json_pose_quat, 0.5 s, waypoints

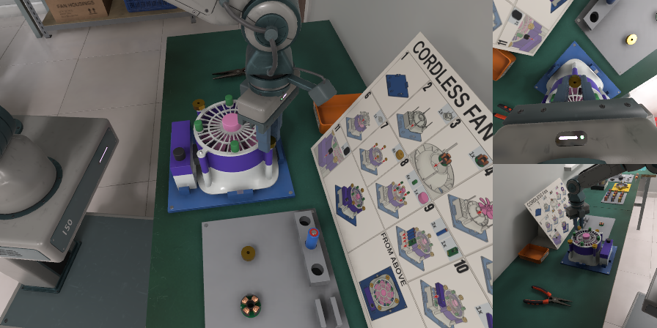R 585 51 122, 0 -1 -100, -47 -88 1, 22. Camera 605 -336 542, -10 61 -78, 99 10 -5
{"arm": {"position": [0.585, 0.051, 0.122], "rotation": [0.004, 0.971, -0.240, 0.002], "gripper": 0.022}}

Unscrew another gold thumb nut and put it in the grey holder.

{"arm": {"position": [0.586, 0.050, 0.121], "rotation": [0.005, 0.935, 0.353, -0.002], "gripper": 0.000}}
